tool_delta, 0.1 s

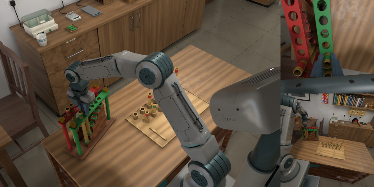R -247 881 807, 0 100 0, 88 0 -47, 17. Base. Camera 1119, 0 69 72, 100 0 0

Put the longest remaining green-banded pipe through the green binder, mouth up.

R500500501500500500510 B500500500
